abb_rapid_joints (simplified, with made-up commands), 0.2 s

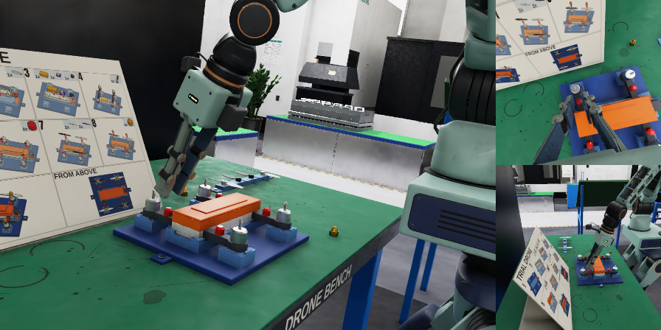R joints -84 32 -45 119 14 22 36, 425 301 96, 39 -1 -92, -3 -100 0, 21. Torso joints 345. Base. Camera -10 855 287, 47 -86 -21, -85 -50 13
MoveAbsJ [-83.8,31.9,-44.9,118.8,13.7,21.9,36.2], v10, fine, tool0;
g_MoveTo 21.2;
Set_torso [344.6];
Set_base [0.0,0.0,0.0];

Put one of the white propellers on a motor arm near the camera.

MoveAbsJ [-81.9,27.3,-46.5,118.7,11.6,26.1,33.4], v200, fine, tool0;
g_MoveTo 26.2;
Set_base [-0.1,-0.2,0.0];
